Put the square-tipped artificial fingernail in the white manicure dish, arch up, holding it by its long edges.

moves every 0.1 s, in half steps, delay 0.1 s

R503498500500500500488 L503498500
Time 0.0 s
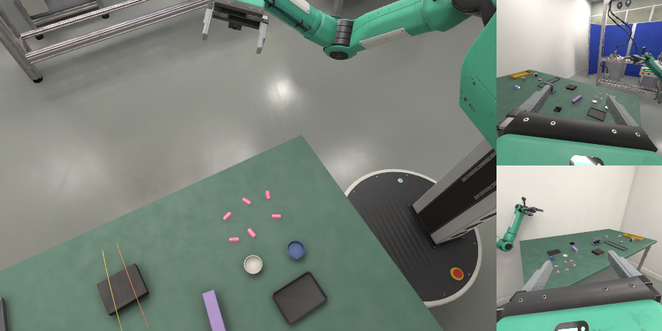C561 R491629397489507401403478509110e571681462 L563618225414508551552518584110e642689241

R502502491503498500500
R504508477507494501483
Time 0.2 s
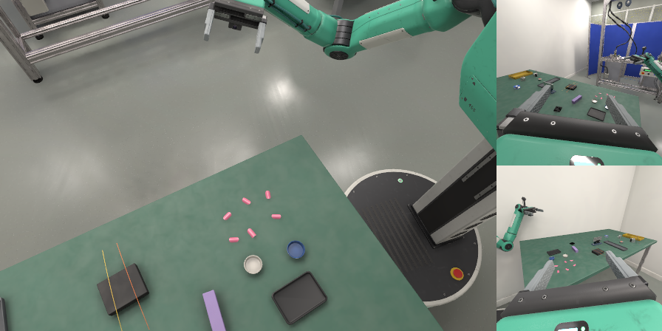C561 R491629397489507401403478509098e571681462 L563618225414508551552517584110e642689240

R506520453514490502500
R507532424520486501489
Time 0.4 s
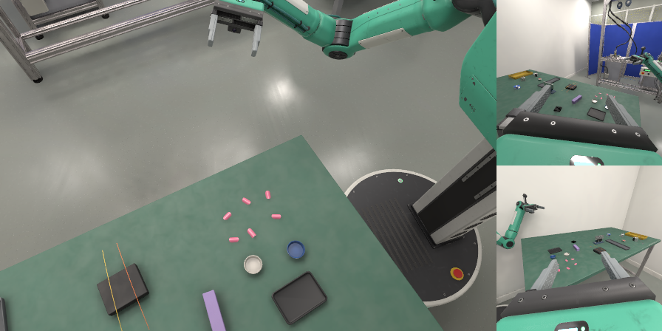C561 R491631393492511401403477505085e570680461 L563618225414508551552518584110e642689240

R509538407524484502500
R510540403526484501488e459486465
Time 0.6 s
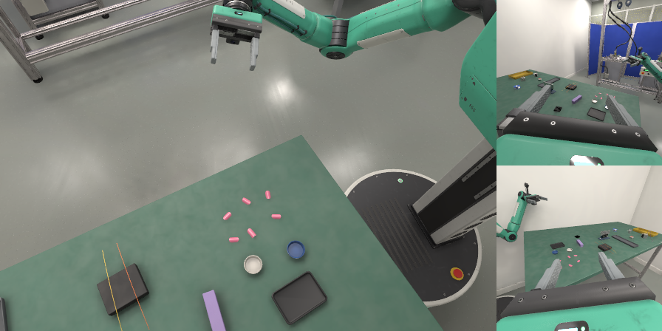C561 R492635384498519402403476497074e567679460 L563618225414508551552518584110e642689240

R510542406526484501500e458488456
R510542408524484502488
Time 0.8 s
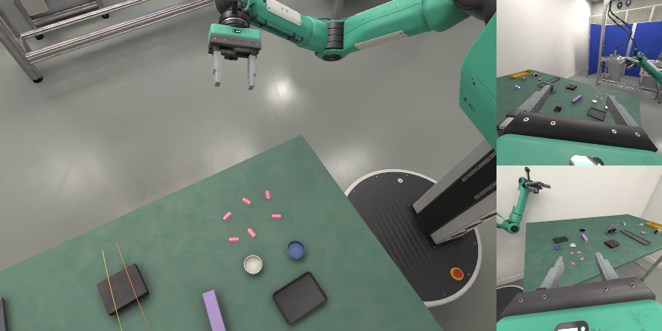C561 R493640373504529404403477489062e562677456 L563618225414508551552517584110e642689240

R510542408523484501500
R512544410523484501490
